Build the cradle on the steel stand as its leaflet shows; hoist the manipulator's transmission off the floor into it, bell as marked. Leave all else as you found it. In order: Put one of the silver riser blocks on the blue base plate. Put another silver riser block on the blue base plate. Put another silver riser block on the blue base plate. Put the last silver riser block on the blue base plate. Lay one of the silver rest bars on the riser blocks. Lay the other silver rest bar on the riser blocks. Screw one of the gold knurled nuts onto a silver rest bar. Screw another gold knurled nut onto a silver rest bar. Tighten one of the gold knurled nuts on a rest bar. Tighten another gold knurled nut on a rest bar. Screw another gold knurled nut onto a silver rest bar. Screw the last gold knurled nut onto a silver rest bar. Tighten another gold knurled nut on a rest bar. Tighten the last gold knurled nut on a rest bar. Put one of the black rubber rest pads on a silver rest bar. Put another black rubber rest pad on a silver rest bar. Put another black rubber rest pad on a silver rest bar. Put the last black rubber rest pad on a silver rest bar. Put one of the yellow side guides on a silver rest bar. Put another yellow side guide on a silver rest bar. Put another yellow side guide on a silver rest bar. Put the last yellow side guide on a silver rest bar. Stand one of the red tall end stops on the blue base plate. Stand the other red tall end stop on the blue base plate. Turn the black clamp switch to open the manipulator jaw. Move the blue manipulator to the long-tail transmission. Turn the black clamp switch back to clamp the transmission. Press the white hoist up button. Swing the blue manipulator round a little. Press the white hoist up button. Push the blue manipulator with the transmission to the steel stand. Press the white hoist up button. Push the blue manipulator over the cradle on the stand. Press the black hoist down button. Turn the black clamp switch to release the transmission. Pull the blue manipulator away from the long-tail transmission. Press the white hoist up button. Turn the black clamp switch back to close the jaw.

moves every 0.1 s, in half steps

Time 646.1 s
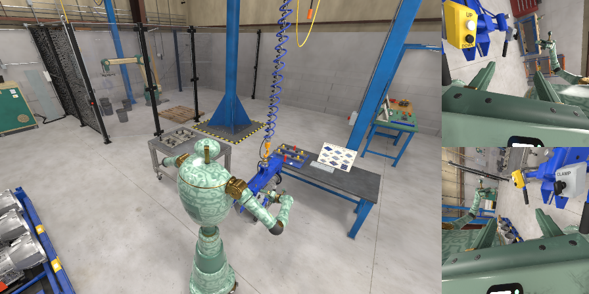C530 R592770537438532572557582512076e587744437 L490771615584532456501419442075e387738597

R500462500e500462502 L500462500e502464498
R500460500e500462502 L500458500e500464498
R500458500e500460502 L500458500e500464498
R500458500e500460502 L500460498e500462498
R500460500e500460502 L500460498e500462498
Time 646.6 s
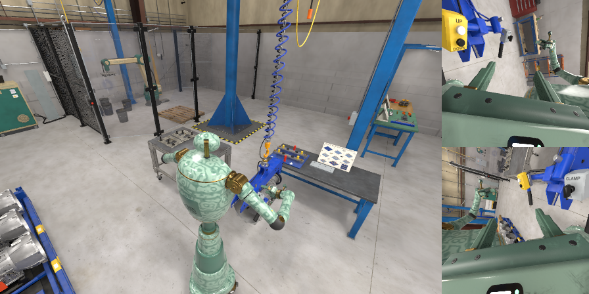C530 R592759537438532572557582512076e587734437 L490760615584532456501419442075e387728597

R500458500e500460500 L500458500e500464498
R500462498e500462500 L498462500e502466498
R498460498e500462500 L498460500e502466498
R498460500e500462502 L500460500e502466498
R500466500e500464504 L500466498e502468498
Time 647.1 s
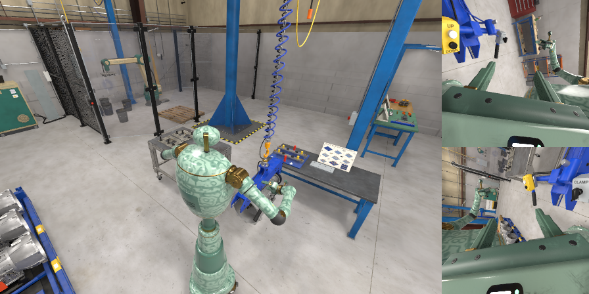C530 R592749537438532572557582512076e587723437 L490749615584532456501419442075e388718596

R500470500e498466504 L500468500e504470496
R500476500e496472504 L500476500e504476496
R500482500e498480502 L500482500e502484498
R500488500e500490500 L500488500e502492498
Re500496500 Le500498498
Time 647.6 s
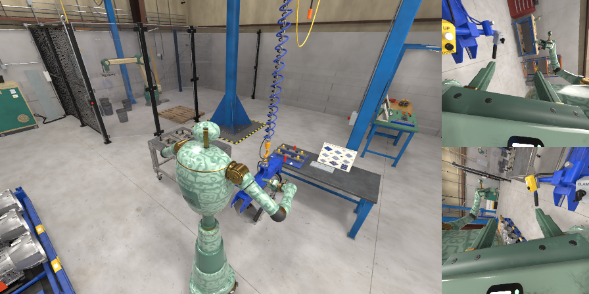C530 R592744537438532572557582512076e586716438 L490744615584532456501419442075e388713595

hold
hold
R520484498498508486500 L514518504504496516460
R540472498496516472500 L528538510508492530460
R546472496496520470500 L532542512510492534460
R548472496496520470500 L532544512512492534463
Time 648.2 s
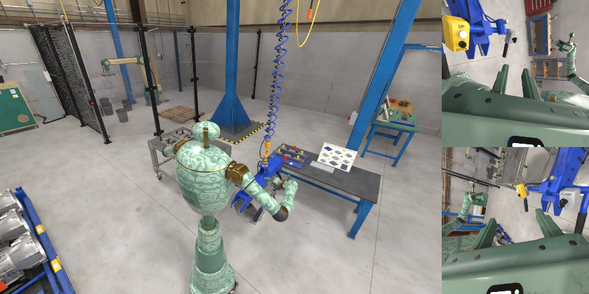C530 R599739537452543577570572504076e587710433 L495751617578549461518423439026e392712599

R548470496496520468500 L532544512512492534500
R548468496496520468500 L530544512512492536500
R548468496496520468500 L530544512512492536500
R546470496496520470500 L530542512512490534500
R546468496496520470500 L530540512512490534500
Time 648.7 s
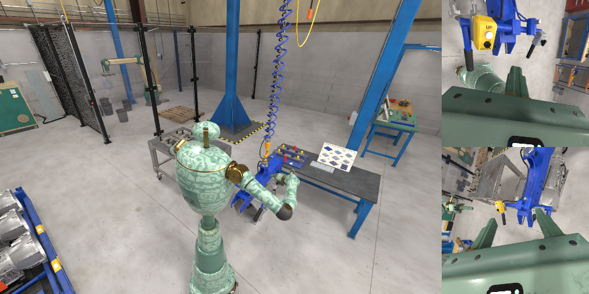C530 R612731536482556581587547486076e589699427 L504764620560576474546441434000e405714606

R548466494496520468500e502474490 L528540512512492534500
R548468494496520468500e500482492 L528540512512492534500
R548468494496520470500e500486494 L528540512512490534500
R550466494496520470500e502490498 L528538512512490536500
R548466494494520468500 L528538512510492536500
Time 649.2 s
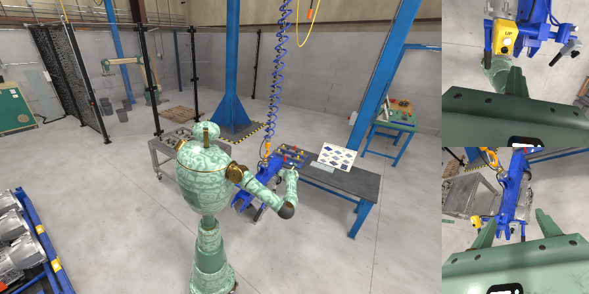C530 R626722534515560578592519467076e589694424 L512775624533593487567467433000e425718611

R548464492494520468500 L528538512510492534500
R544468492496518472500 L526538512512492534500
R526478496498512482500 L526538510512492534500
L526534508512492532500
L516518504508496520500
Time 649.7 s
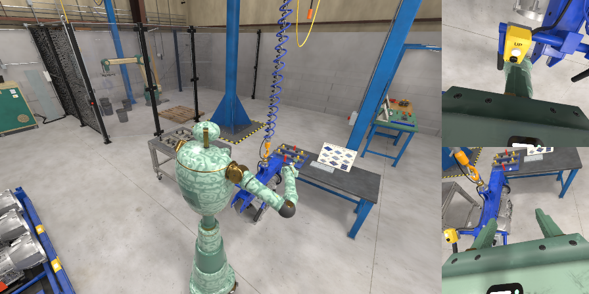C530 R634715533537558573589499455076e590692425 L520786627502600499578498437000e450719610

hold
L496500500
R496498500
hold
hold
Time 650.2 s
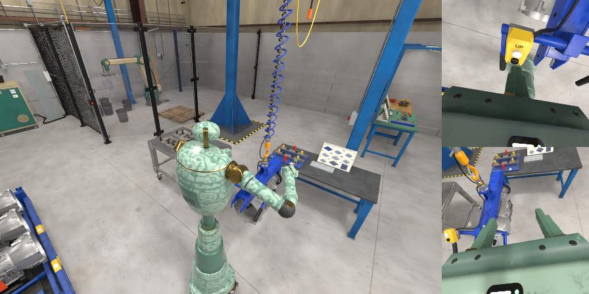C530 R634715533537558573589499455076e590692425 L520787628499600500578501438000e452719610

R502502498
hold
R498500500
hold
hold
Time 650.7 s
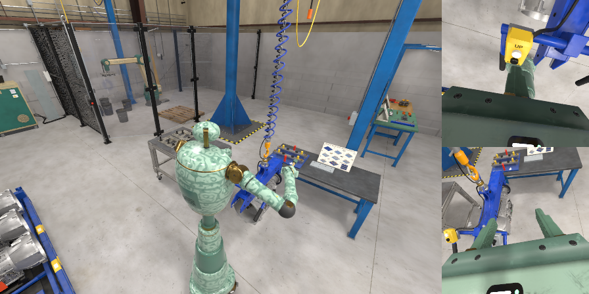C530 R634716533537558573589499455076e590692425 L520787628499600500578501437000e452719610

hold
L502516500
L504534502
L504542504
L504540504
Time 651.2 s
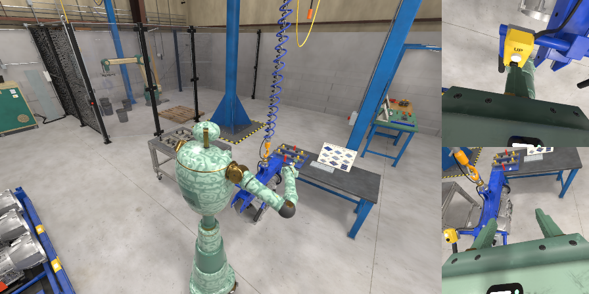C530 R634716533537558573589499455076e590692425 L521793628499600499578501437000e454721607

L504538504500498498500
L504538504
L502536502
L500528500
L500502498
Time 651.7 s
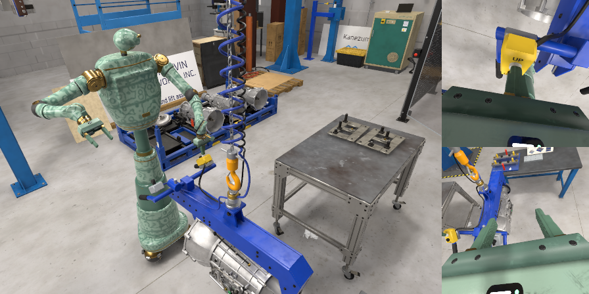C531 R351667548568558455445499417076e249644605 L460754649500600500430500429000e442674714

L496480502
L498468504
L498466504
L500466502
L500466502
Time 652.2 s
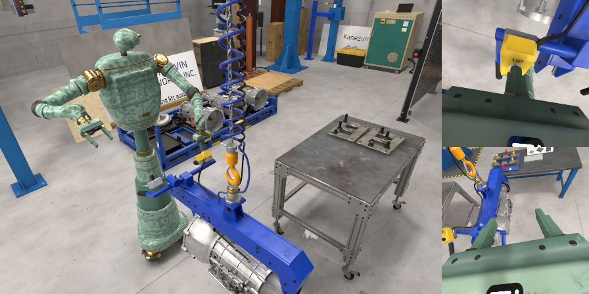C531 R351667548568558455445499417076e249644605 L459745649500600500430500429000e445672717

L502466502
L502466500
L502466500
L500466500
L500466502
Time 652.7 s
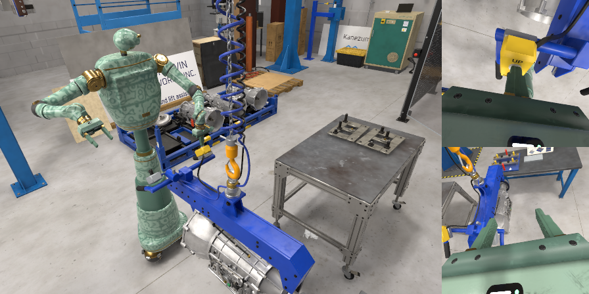C531 R351667548568558455445499417076e249644605 L459735649500600500430500429000e448669719

L500466502
L500466502
L500466500
L500466500
L500466500
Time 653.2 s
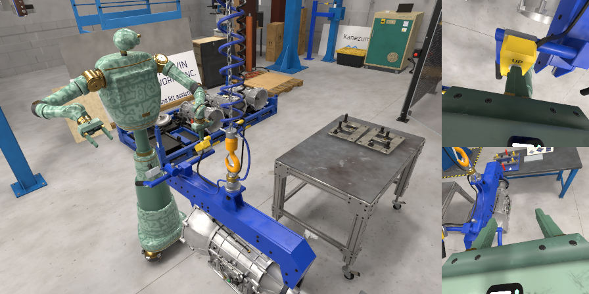C531 R351667548568558455445499417076e249644605 L459725649500600500430500429000e451665720

L500466502
L500466502
L502466500
L502466500
L502466502
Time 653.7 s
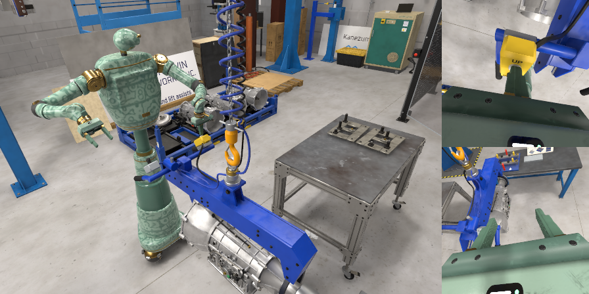C531 R351667548568558455445499417076e249644605 L460715649500600500430500429000e454661721

L500466502
L500466502
L500466502
L500466502
L500466502
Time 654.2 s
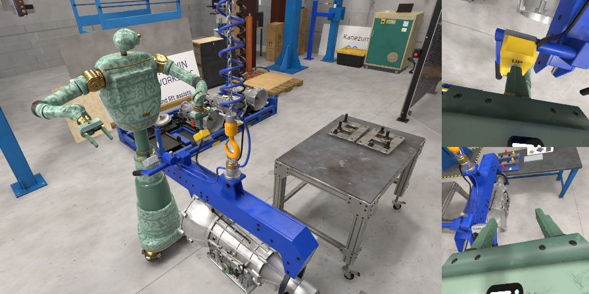C531 R351667548568558455445499417076e249644605 L460705649500600500430500429000e457656721

L500466502
L502466502
L502466502
L502466502
L500466502
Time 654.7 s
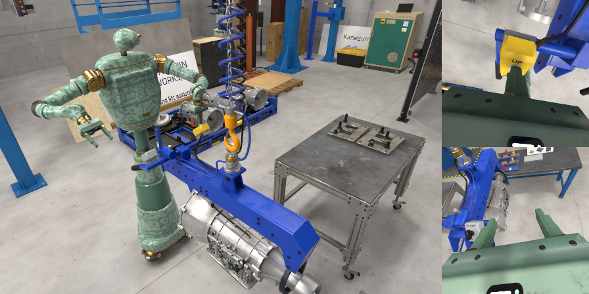C531 R351667548568558455445499417076e249644605 L460695649499600500430500429000e459649720

L500466502
L502466500
L502466502
L500466502
L500466502
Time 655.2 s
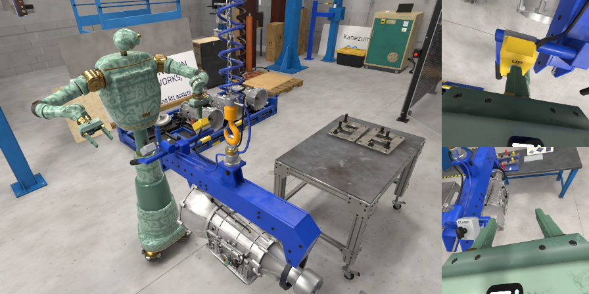C531 R351667548568558455445499417076e249644605 L460685649500600500430500429000e461643720

L500466502e503482496
L500466502e502486496
L502468502e504478498
L502466502e504476498
R500500500 L500466502
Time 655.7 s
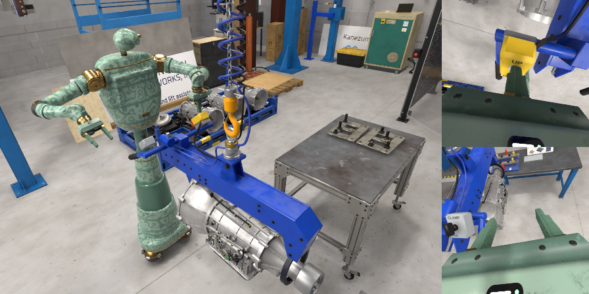C531 R351667548568558455445499417076e249644605 L460675649499600500430500429000e462637719

L500466502
L502466502
L502466502
L502466502
L500466502
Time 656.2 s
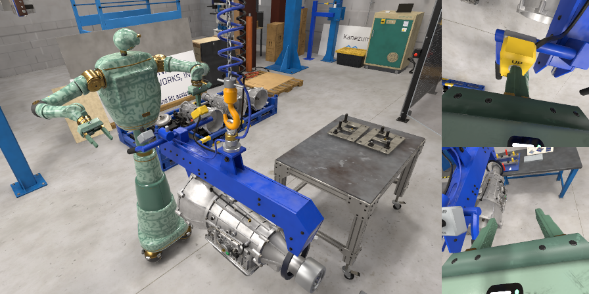C531 R351667548568558455445499417076e249643605 L460665649499600500430500429000e463629718

L500466502
L502468502
L502466502
L500466502
L500466502
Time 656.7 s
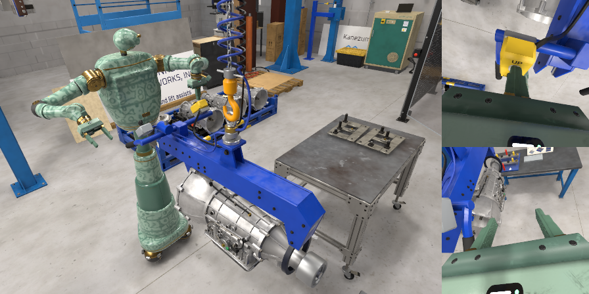C531 R351667548568558455445499417076e249643605 L460655649499600500430500429000e463621718

L502468500
L502468500e497482494
L500466502
L500466502
L502468502e494462503
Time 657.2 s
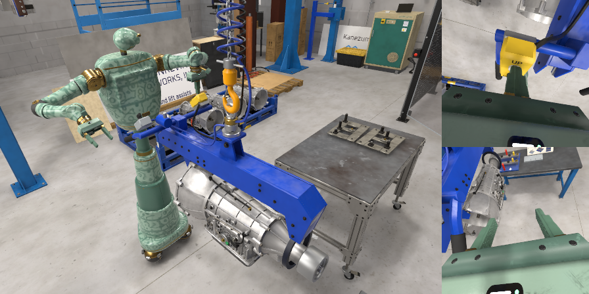C531 R351667548568558455445499417076e249643605 L460645649499600500430500429000e462614717

L502468500
L500466502
L500466502498500498500
L502466500495500495500
L502458502493500493500
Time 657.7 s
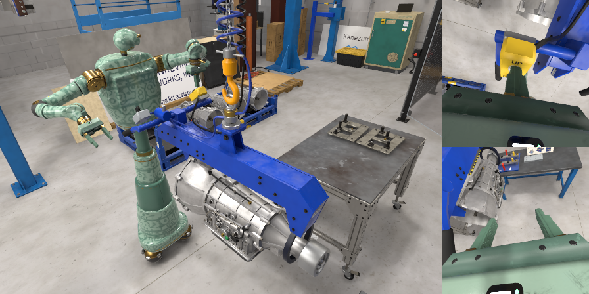C531 R351667548568558455445499417076e249644605 L460635648501600498430499429000e460605717

L500446502491500493500
L502434502491500491500
L502430502491500489500
L498454502
L498484500
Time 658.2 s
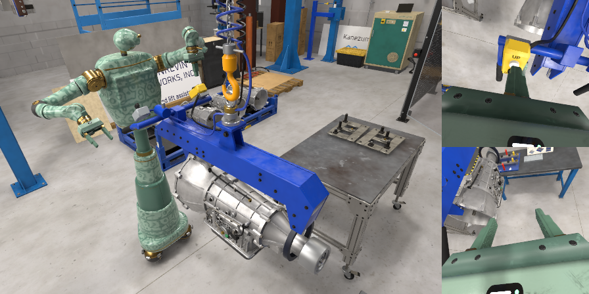C531 R351667548568558455445499417076e249644605 L460620649508599491430499429000e458596719

L500498500
hold
hold
hold
L498466502495500495500
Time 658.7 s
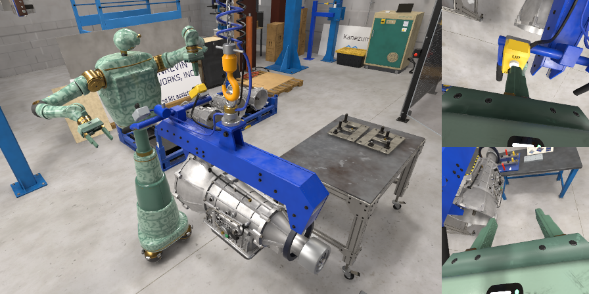C531 R351667548568558455445499417076e249644605 L460620648508599491430499429000e458596719

L500436502491500491500
L498454500
L498486500498500498500
hold
hold
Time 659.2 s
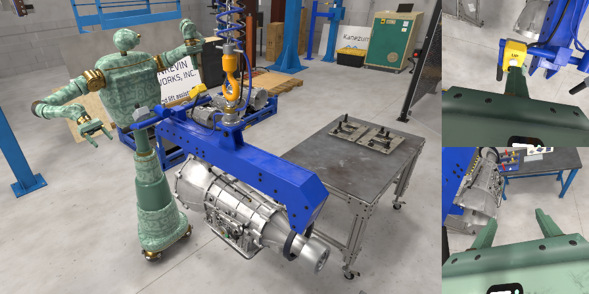C531 R351667548568558455445499417076e249644605 L460611648512598487430499429000e456591720

hold
L498498502
R502500516508496499500 L486508518494502503540
R507500541520490498500 L468524548481506508540
R511500559530486496500 L460542569473510513540
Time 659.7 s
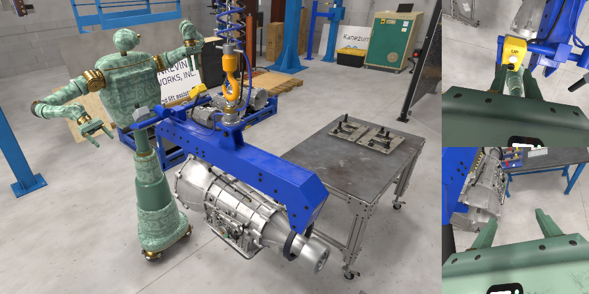C531 R352668552570560462448506415076e249643605 L457614652510597480428493431040e460595727

R514498567532484496500 L467556574473510513535
R514498567532484496500 L476566565473510513500
R511500561534484496500 L480570553473510513500
R511502559536482496500 L485572542474512515500
R511500559534482498500 L490568535472512515500
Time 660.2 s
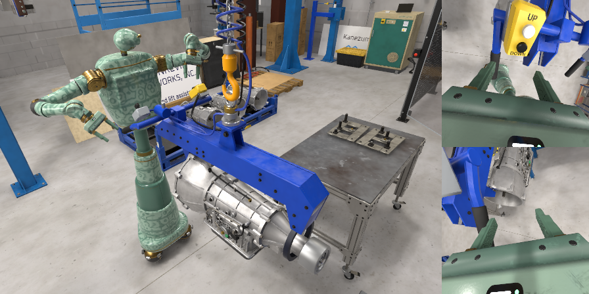C531 R355667569576564493462535415076e248641604 L450631669495589455424467444075e466618755

R512498563534482498500 L494572535469512514500
R510496567534484496500 L499576538469512514500
R510496565534484496500 L502578536472512515500
R509496561532484496500 L502582534471510513500
R505498546526488497500 L506586530469510514500
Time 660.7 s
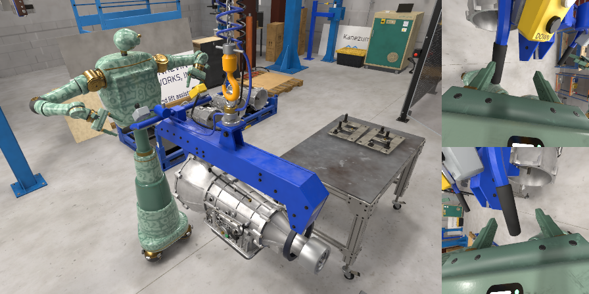C531 R358667587577559524476562425076e250638602 L450653678478571433425444465075e455628785

R502500520 L508588529471510513500
L511568523479506509500
R500500500500498500500 L508534513
L502508504
hold
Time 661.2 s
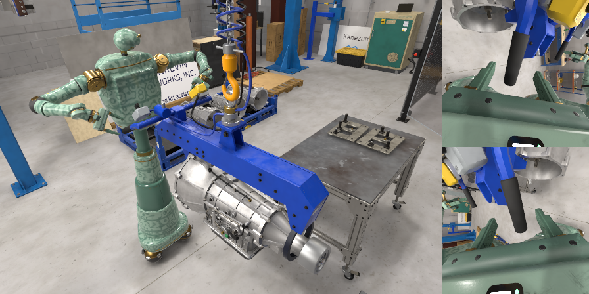C531 R359667589576557530479566428076e250637602 L452667683470558424428434478075e449625794

hold
hold
hold
R500498502
R500498502
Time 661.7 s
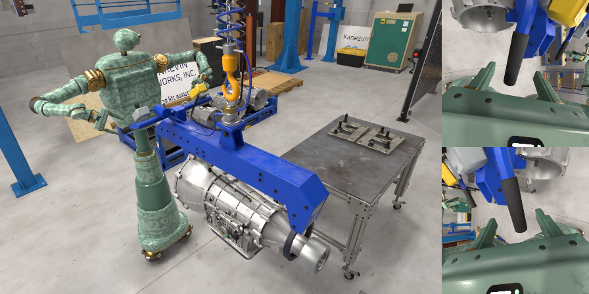C531 R359667589576557530479566428076e250637602 L452667683470558424428434478075e449625793

hold
hold
R513510507509492491500e511492489 L495510489491506509500
R525518509518486484500e524512481 L489518475482514516500
R533520506520486481500e531556488 L488520469478516519500
R535520510520486480500e538586497 L488520469480514520500
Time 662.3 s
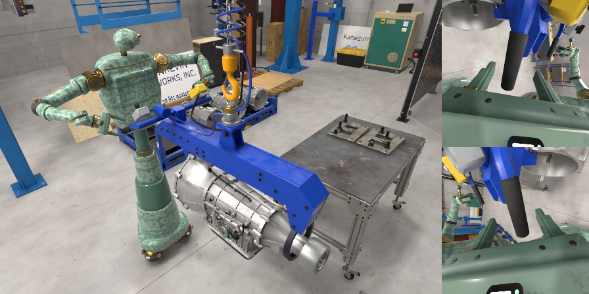C531 R363670591578546541491575434076e254642599 L450670679458546422434426492075e452631789

R532518516520486480500 L484518470482514518500
R531516520518486484500 L480518470482514516500
R535516524513490488500 L476518467487510512500
R539516526507494491500 L476516465493506509500e504550469
R524510515 L485510478497502504500e498534486
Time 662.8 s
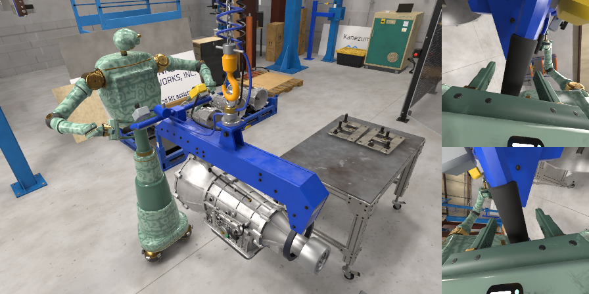C531 R373675596578528556509583446076e266661600 L444675669444529422445417509075e455644780

hold
hold
R496498502500500500460 L496500502500500500460
R500500500500500500460 L498500500500500500460
R502500500500500500460 L500500500500500500460
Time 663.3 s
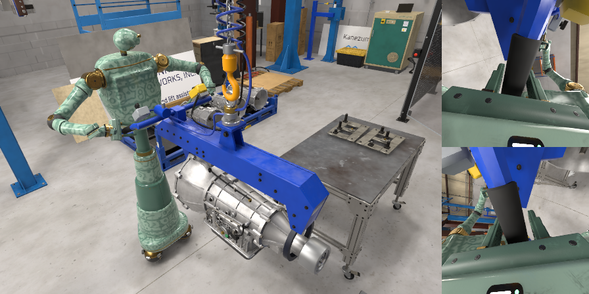C531 R374675597578527556510583446036e267662600 L443676668444528422445417510035e455646779

R500500500500500500464 L500498500500500500465
hold
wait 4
L500500500
hold
R504502498 L502502500e496512498
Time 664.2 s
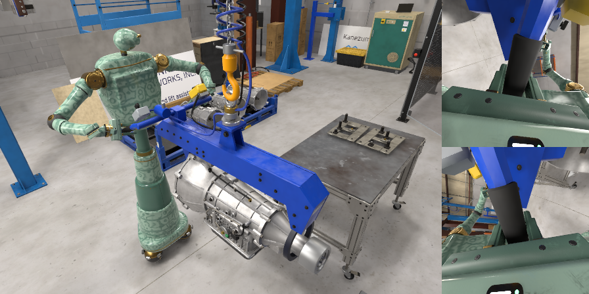C531 R374675597578527556510583446034e267662600 L444676668444528422445417509034e455646779

R505502495 L506502497e496516497
R507504493 L507504495e498514496
R511504493 L511506493e499514492
R513506490500502500500 L515506490e499516490
R515506488 L517508488498500498500e499518488
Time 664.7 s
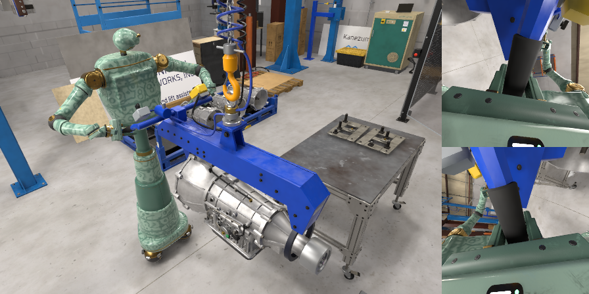C531 R375676597578527556510583445034e269663599 L445677668444528422445417510034e454650778

R517506488 L516508486e499518488
R515506488 L516508486e499518490
R513506488500502500500 L513506488e497516492
R509504493 L511504493e497514492
R505502495 L507504495
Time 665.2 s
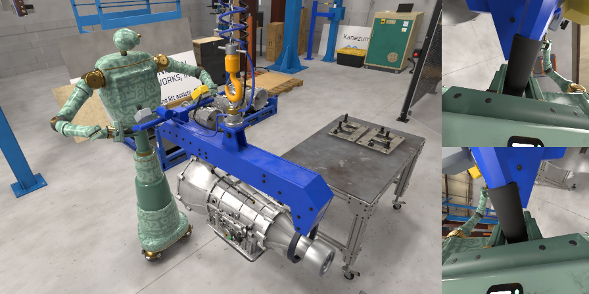C531 R378677594579527555510583445034e271665599 L448678665444528422444418510034e453654776

hold
R500500500
hold
hold
hold
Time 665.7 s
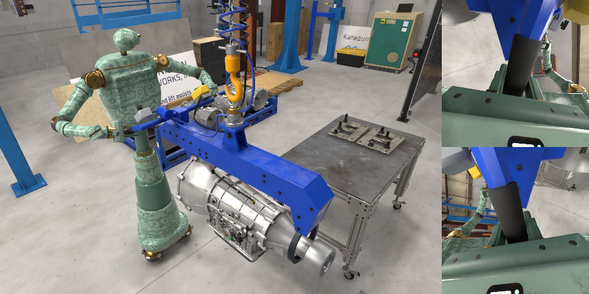C531 R378677594579527555510583445034e271665599 L448678665444528422444418510034e453654775

hold
hold
hold
hold
hold
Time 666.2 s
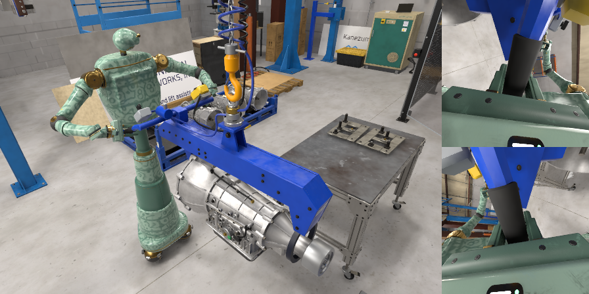C531 R377676595579527555510583445034e271664599 L447677666444528422444418510034e453654776

hold
B502500500
B503500500
B504500500
B506500500
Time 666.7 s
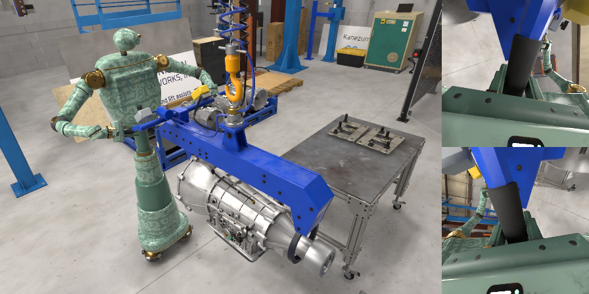C531 R378677594579527555510583445034e272665598 L448678665444528422444418510034e454654775

B507500500
B508500500
B509500500
B510500500
B510500500
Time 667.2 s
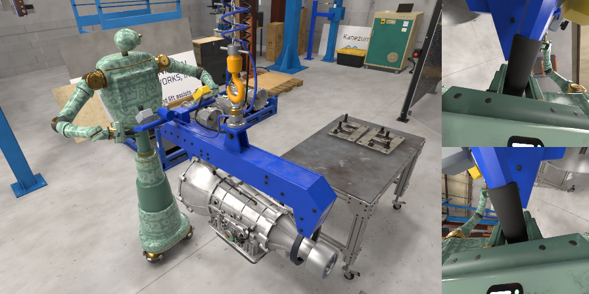C531 R380677592579527555510583445034e275665595 L450678663445528422444418510034e457654772

B510500500
B510499500
B510499500
B509500500
B508500500
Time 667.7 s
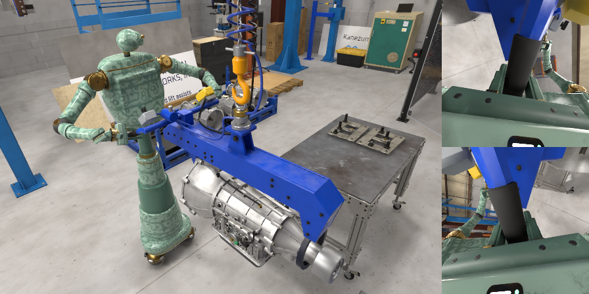C531 R386677586579527555510583445034e279665591 L455678657444528422444418510034e461654768

B507500500
B506500500
B504500500
B503500500
hold
